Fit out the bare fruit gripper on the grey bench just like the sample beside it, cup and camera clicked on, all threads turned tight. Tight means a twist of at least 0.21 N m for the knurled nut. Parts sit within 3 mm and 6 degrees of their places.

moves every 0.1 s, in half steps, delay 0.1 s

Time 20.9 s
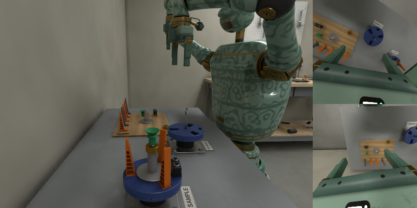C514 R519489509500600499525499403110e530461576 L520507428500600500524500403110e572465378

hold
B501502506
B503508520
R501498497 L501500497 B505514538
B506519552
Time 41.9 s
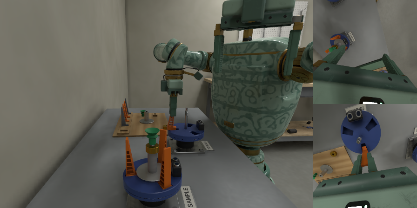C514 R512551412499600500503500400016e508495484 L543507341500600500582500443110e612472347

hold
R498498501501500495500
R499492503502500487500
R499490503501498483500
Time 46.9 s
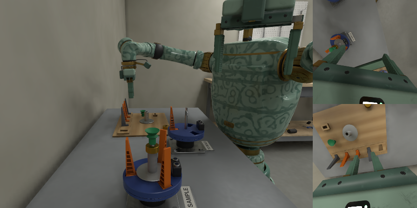C514 R465546468503600500506500400036e498491531 L543507341500600500582500443110e612472347

R455530553500500504500
R471532537
R485528518499500503500
R495522508
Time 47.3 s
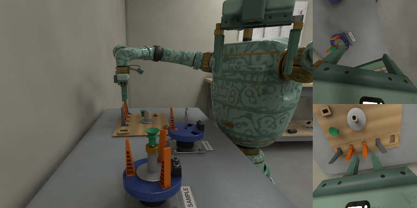C514 R458552476501600500506500400036e498495536 L543507341500600500582500443110e612472347

hold
hold
hold
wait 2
R496510498
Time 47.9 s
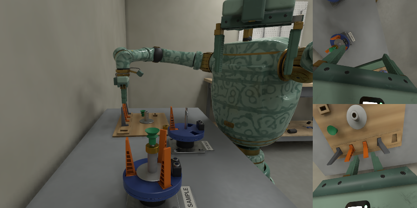C514 R458554476500600500506500400036e498496536 L543507341500600500582500443110e612472347

R492524495500502500500
R493542497
R497552499
R501552502
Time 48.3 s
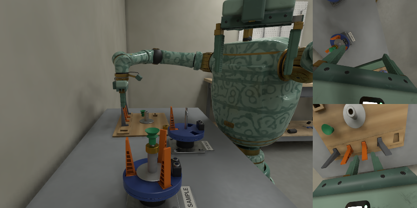C514 R457562475500600500505500400036e497500535 L543507341500600500582500443110e612472347

R503542501
R503528501
R503518501
hold
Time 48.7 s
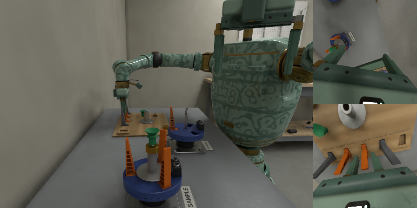C514 R457569475500600500506500400036e497503535 L543507341500600500582500443110e612472347

hold
R500498500500500500464
hold
hold
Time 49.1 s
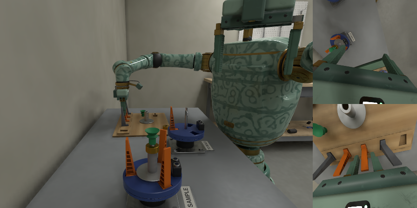C514 R457569475500600500505500400015e497503534 L543507341500600500582500443110e612472347

hold
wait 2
R501484502
R503468501500504500500
R507448496500514500500
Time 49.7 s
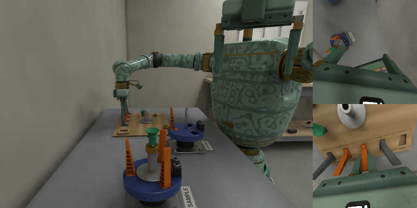C514 R457567475500600500505500400016e497502535 L543507341500600500582500443110e612472347

R517438490500528500500
R540450473500542500500
R562472460500552500500
R573484451500554500500
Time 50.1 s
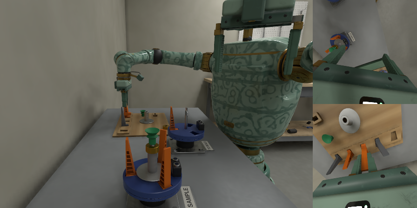C514 R463557472500600500482500402016e498498535 L543507341500600500582500443110e612472347

R575486450500556500500
R575488450502556499500
R575488450500556500500e497510472
R575486450499556498500
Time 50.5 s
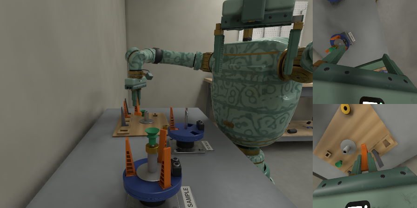C514 R480554459499600501440500420016e497498529 L543507341500600500582500443110e612472347

R574486453499556498500
R573488451500556500500
R573488451500556500500
R575486450500556500500
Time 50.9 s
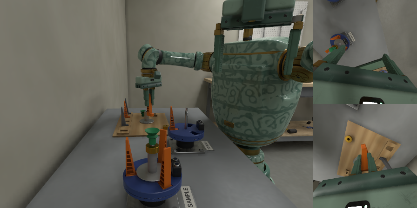C514 R495551449500600501413500450016e497499521 L543507341500600500582500443110e612472347

R575486450500556500500
R576486452500556500500
R576488452500556500500
R573488451498558501500
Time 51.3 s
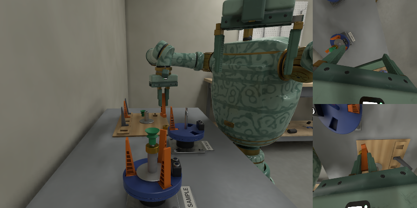C514 R509549440500600501401500483016e498501509 L543507341500600500582500443110e612472347

R573488451498558501500
R573486451499556498500e520516432
R571488455499552498500e522518435
R557500463500546500500
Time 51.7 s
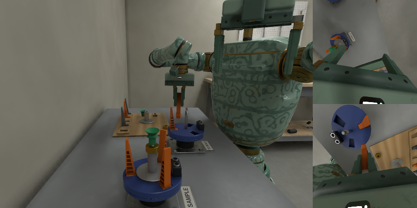C514 R524547429501600500403500524016e502503495 L543507341500600500582500443110e613472347

R540514473500538500500
R522520487500524500500
R509518495498512501500
R503510501
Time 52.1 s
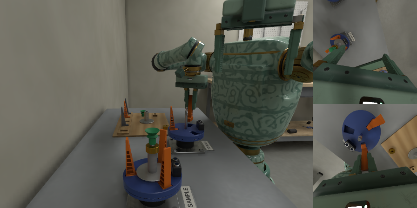C514 R531549424500600501411500546016e504507490 L543507341500600500582500443110e613472347

R501502502500502500500
hold
hold
hold
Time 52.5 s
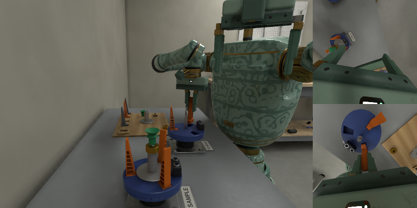C514 R531550424500600500412500547016e504507490 L543507341500600500582500443110e613472347

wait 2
R501510502
R501522502
R501526502
R501526502
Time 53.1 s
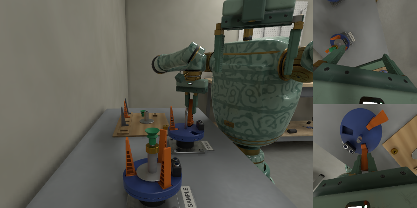C514 R531554424500600500412500548016e504510490 L543507341500600500582500443110e613472347

R501522502
R500518500
hold
R500508500
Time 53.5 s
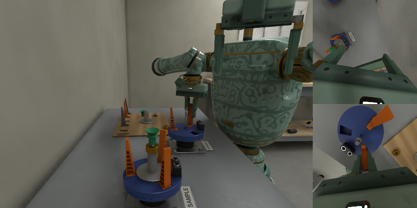C514 R531557425500600500412500547016e504512491 L543507341500600500582500443110e613472347

hold
hold
R500508500500500500516
hold
hold
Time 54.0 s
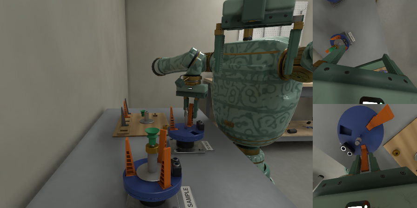C514 R531558424500600500412500547032e504512491 L543507341500600500582500443110e613472347

hold
R501494502
R501482502500498500500
R500462500500494500500
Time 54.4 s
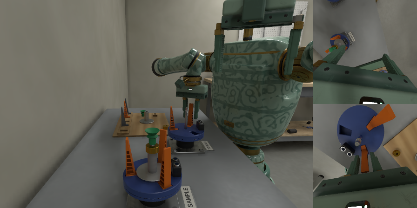C514 R531556425500600500411500547032e504511491 L543507341500600500582500443110e613472347

R500434500500484500500
R498412504500474500504
R483412518500462500500e494438520
R462430534500452500500
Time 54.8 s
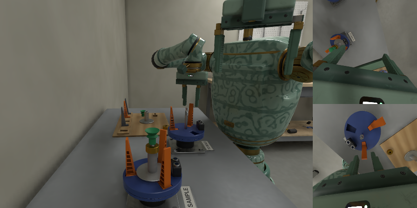C514 R530541426500600500405500530036e503500492 L543507341500600500582500443110e612472347

R442464554502446499500
R430492566502444499500
R424510572500444500500
R423514573500444500500
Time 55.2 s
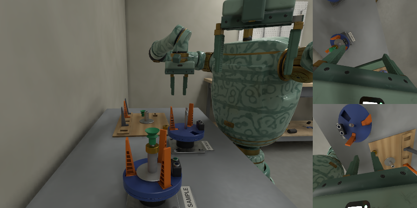C514 R516537438500600500400500491036e499494508 L543507341500600500582500443110e612472347

R423516573500442500500
R423514573502442499500
R423514573502442499500
R420514572500442500500e502500573
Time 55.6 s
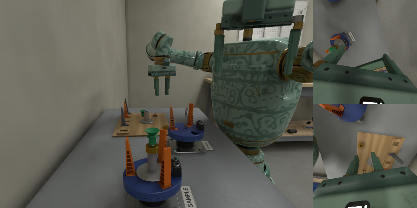C514 R500540453501600500413501451036e497493525 L543507341500600500582500443110e613472347

R420516572501442502500e505504570
R423516573501442502500
R423514573500442500500
R423514573500442500500
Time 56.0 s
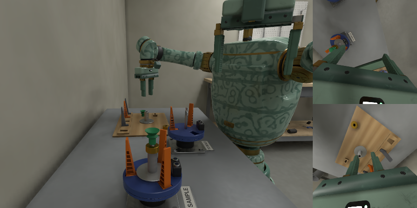C514 R483544469500600500440500420036e499494539 L543507341500600500582500443110e612472347

R423514573501442502500
R421514571501442502500
R425514569500444500500
R429516564500446500500
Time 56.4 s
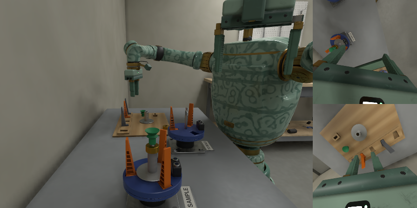C514 R466547484500600500478500402036e501494547 L543507341500600500582500443110e613472347

R443522553501454502500
R459528537501464502500
R479528520501478502500
R492522507501488502500
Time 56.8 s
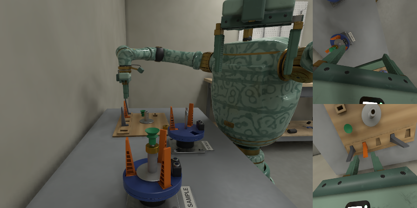C514 R457553492500600500505500400036e502495549 L543507341500600500582500443110e612472347

R499510503
hold
hold
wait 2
R495510496
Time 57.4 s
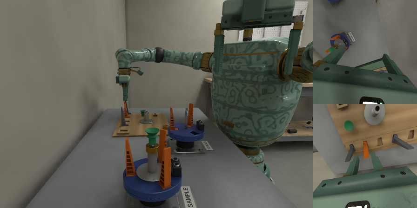C514 R457554492500600500506500400036e501496549 L543507341500600500582500443110e612472347

R491524494500502500500
R494542494
R498552497
R500552500
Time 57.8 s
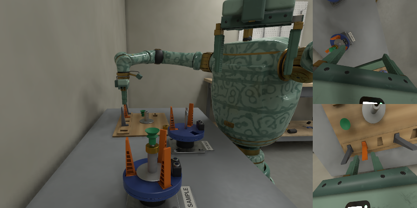C514 R456562491500600501505501400036e500500548 L543507341500600500582500443110e612472347

R501544502
R503530501
R503516501
R500506500
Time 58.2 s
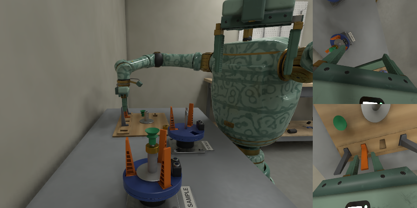C514 R456569491500600501505501400036e500503547 L543507341500600500582500443110e612472347

hold
hold
R503498501500500500464
hold
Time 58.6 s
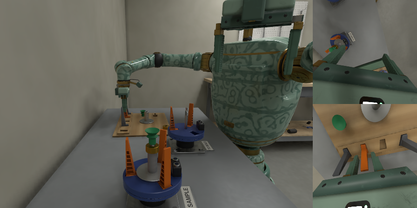C514 R456569491500600501505501400016e500503547 L543507341500600500582500443110e612472347

hold
hold
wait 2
R500484500
R502466499500504500500
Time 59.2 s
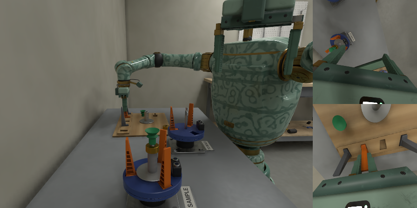C514 R456567491500600500505501400016e500503547 L543507341500600500582500443110e612472347

R506444494500518500500
R513434487500536500500
R532440464500558500500
R553454440500574500500
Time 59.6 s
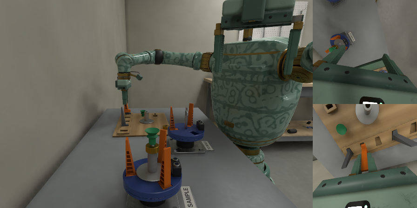C514 R459556488500600500480500402016e500498547 L543507341500600500582500443110e612472347

R563460427500584500500
R564460424500586500500
R566462425500588500500
R566462425500588500500
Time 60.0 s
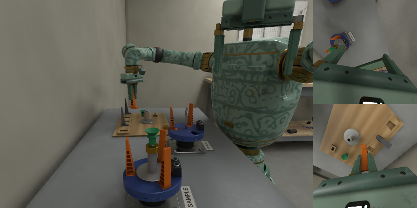C514 R474547470500600501422500437016e499496539 L543507341500600500582500443110e612472347

R565462426500588500500
R565460426500588500500
R566462425498588501500
R566462425498588501500
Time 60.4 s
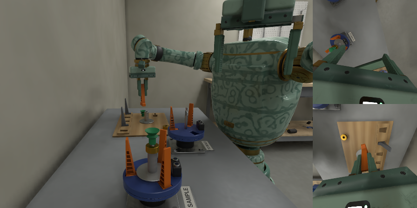C514 R485540456500600501401500488016e497494527 L543507341500600500582500443110e612472347

R566462425498588501500e501502425
R565460426500588500500
R565462426499588498500
R565462426498588501500
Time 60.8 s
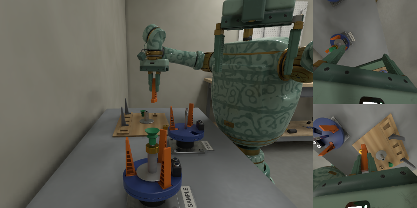C514 R499532440501600500413500549016e498493511 L543507341500600500582500443110e612472347

R565462423498588501500
R566460425500586500500
R565460426500586500500
R565462426498588501500
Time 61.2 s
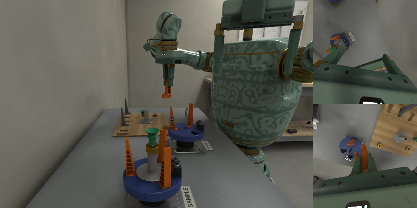C514 R512524424500600500459500591016e504490493 L543507341500600500582500443110e612472347

R563468427498588501500
R561476430500588500500
R557494435500588500500e548490433
R551516441498586501500e541504445
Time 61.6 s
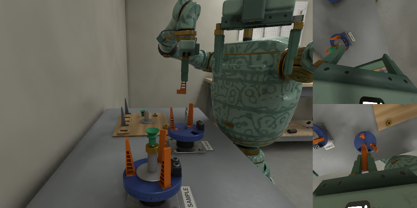C514 R525520409501600501522499598016e514488477 L543507341500600500582500443110e612472347

R540548455498582501500e524532459
R530576468498576501500e509556473
R516594483500564500500e497566488
R506596494500550500500e492564498
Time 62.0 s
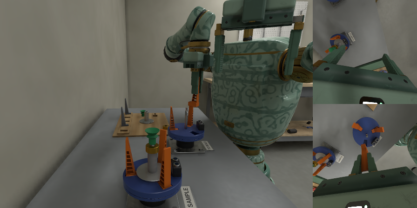C514 R531536402500600500572500569016e518497470 L543507341500600500582500443110e612472347

R503586501499538498500e489560505
R504568502497530499500
R501546502498520501500
R501528502500512500500
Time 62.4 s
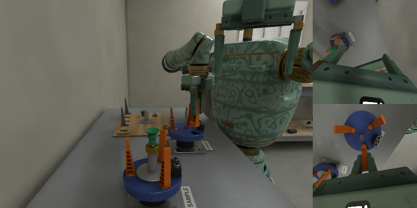C514 R532550402500600500584500554016e516508471 L543507341500600500582500443110e612472347

hold
R501502502
hold
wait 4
R502510499
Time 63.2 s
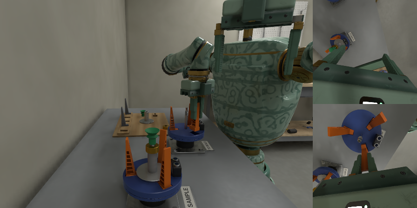C514 R532551402500600500585500553016e516509471 L543507341500600500582500443110e612472347

R503520501
R503524501
R501522502
R501520502e499504503
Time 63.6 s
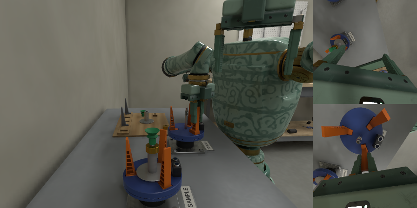C514 R532555402500600500585500553016e516512471 L543507341500600500582500443110e612472347

R501518502e499500503
hold
R501506502
hold
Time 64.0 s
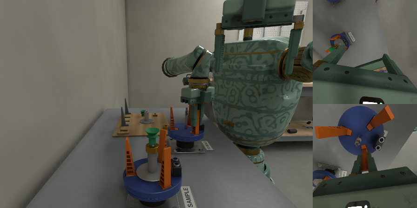C514 R532557402500600500585500553016e516511472 L543507341500600500582500443110e613472347

hold
R501506502500500500516
hold
hold
hold
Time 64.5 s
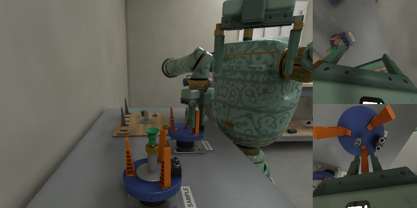C514 R532558402500600500585500553032e516512472 L543507341500600500582500443110e613472347

R502494499
R502482499
R500462500500496500500
R499434503500492500500
